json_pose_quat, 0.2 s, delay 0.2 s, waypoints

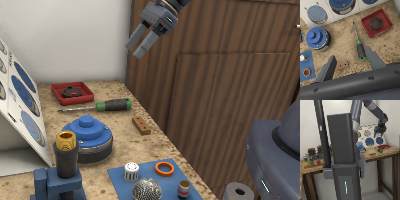R 444 -237 187, 53 22 -82, 38 -92 0, 66. Camera 401 496 392, -1 -91 -42, -99 -3 11
{"arm": {"position": [0.444, -0.237, 0.187], "rotation": [0.061, -0.936, -0.184, -0.294], "gripper": 0.066}}

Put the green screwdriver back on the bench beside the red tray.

{"done": true}
